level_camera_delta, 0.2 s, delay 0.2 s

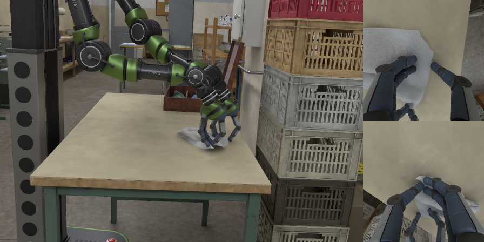R 124 401 1314, 2 99 14, -93 -4 38, 0, tips 0 -7 147, 12 8 147, -12 5 147. L 183 419 1439, 0 100 0, 98 0 -22, 27, tips 0 23 145, 12 -21 147, -12 -21 147. Base. Camera 1286, 1 25 97, 100 -5 0

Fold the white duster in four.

R500500500t500518491i500486494m500488495 L500501500500500500490t500495500i500505500m500505500 B500500500
